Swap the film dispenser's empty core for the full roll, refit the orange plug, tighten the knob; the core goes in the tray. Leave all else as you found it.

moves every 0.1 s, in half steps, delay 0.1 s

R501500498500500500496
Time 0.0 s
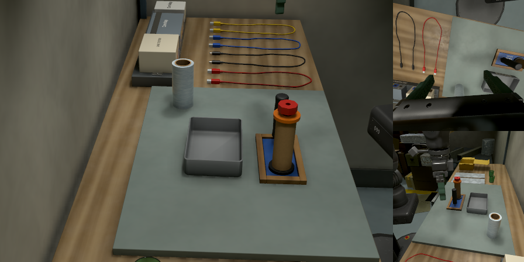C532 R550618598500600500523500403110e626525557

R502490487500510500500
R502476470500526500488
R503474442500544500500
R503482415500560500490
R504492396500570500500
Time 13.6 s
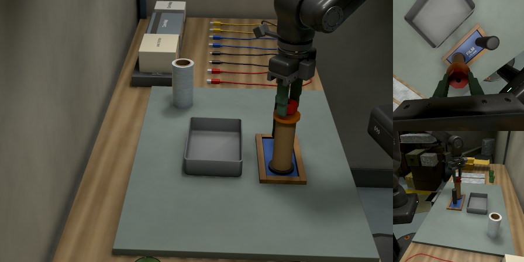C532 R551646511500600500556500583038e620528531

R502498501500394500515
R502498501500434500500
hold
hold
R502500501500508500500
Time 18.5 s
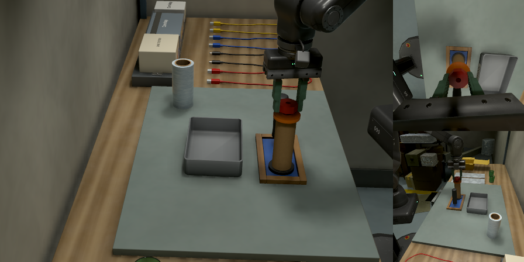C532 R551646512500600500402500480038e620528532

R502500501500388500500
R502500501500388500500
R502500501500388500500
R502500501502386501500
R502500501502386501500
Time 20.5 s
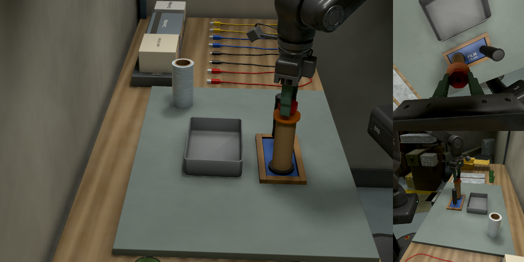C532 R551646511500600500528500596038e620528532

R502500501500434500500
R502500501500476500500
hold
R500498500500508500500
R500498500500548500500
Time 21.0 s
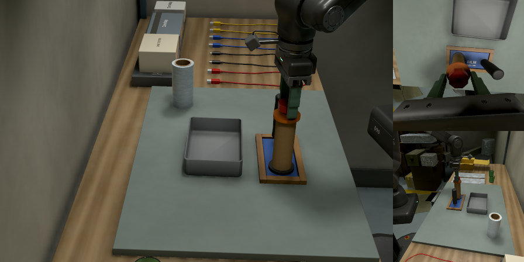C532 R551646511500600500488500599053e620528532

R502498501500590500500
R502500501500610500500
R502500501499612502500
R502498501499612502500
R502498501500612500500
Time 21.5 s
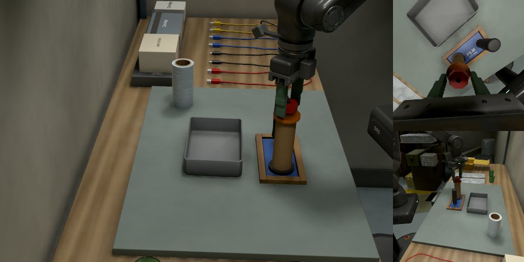C532 R551646511500600500568500573053e620528532

R502498501500612500500
R502500501500612500500
R502500501500612500500
R500500500500612500500
R500498500500612500500
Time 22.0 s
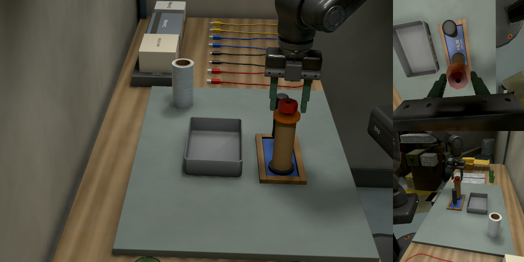C532 R551646512500600500597500477053e620528532

R502498501500612500500
R502498501500612500500
R502500501499612502500
R502500501499612502500
R502498501500612500500
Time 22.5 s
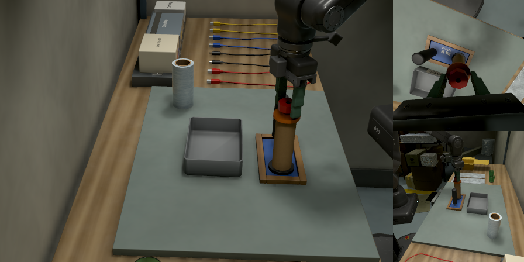C532 R551646511500600500528500404053e620528532

R502498501498614499500
R502500501500612500500
R502500501500612500500
R500500500499612502500
R502498501499612502500
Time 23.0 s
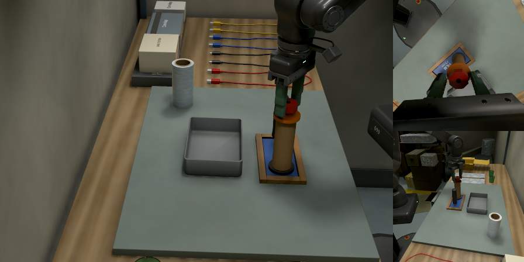C532 R551646511500600500430500429053e620528532

R502498501500612500500
R502498501500612500500
R502500501500612500500
R502500501499612502500
R502500501499606502460
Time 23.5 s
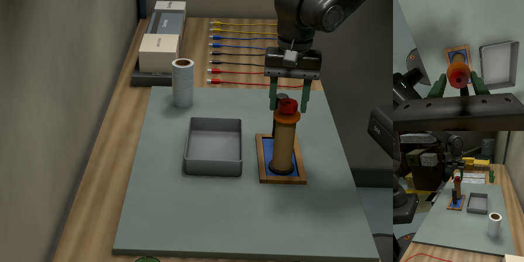C532 R551646512500600500403500526053e620528532

R502498501500566500460
R502498501500524500460
hold
hold
hold
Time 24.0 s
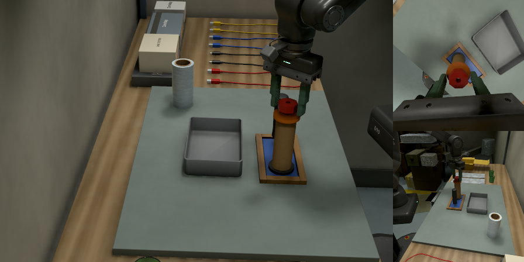C532 R551646512500600500422500562048e620528532

R500498500500498500461
hold
R500498500500500500500
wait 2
R502498501500454500500
R502498501500406500500
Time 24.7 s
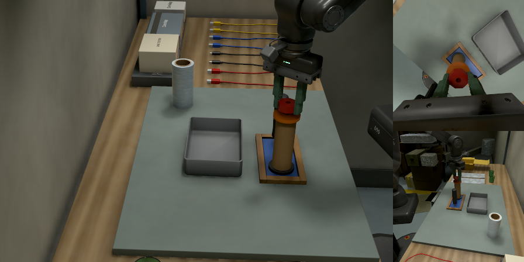C532 R551646512500600500421500562039e620528532

R500498500500388500500
R502498501500388500500
R502498501500388500500
R502498501500388500500
R502498501500388500500
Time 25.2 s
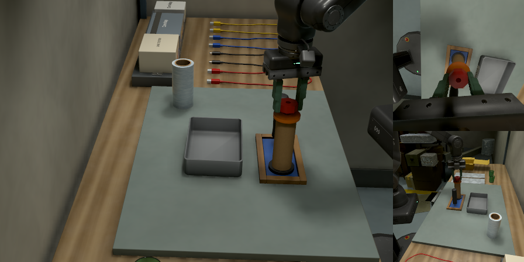C532 R551646512500600500405500469039e620528532

R503498500500388500500
R503498500502388501500
R502498501502388501500
R502498501500386500500
R502498501502386501500
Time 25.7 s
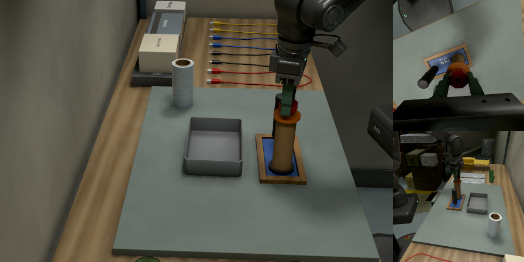C532 R551645511500600500479500402039e620528532

R502498501502388501500
R502498501502388501500
R502498501502388501500
R502498501502388501500
R502498501502388501500
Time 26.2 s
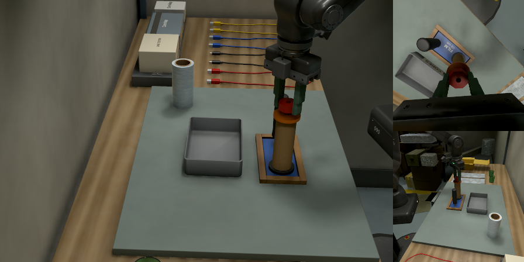C532 R551645511500600500575500434039e620528532

R502498501502386501500
R502498501502386501500
R502498501499388502500
R500498503499388502500
R500498503500388500500
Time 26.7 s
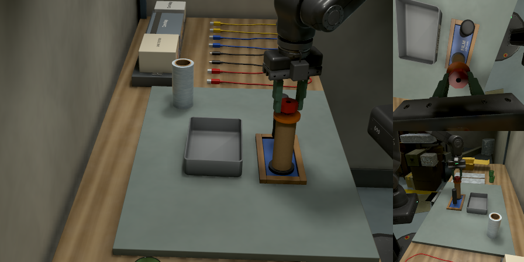C532 R551645511500600500594500534039e620528532

R502498501500388500500
R502498501499388502500
R502498501499388502500
R502498501500396500515
R502498501500434500500
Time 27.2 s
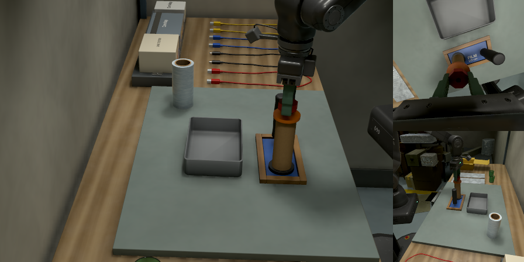C532 R551645511500600500517500598039e620528532

hold
R500498500500496500500
hold
R502500501
R502500501500508500500
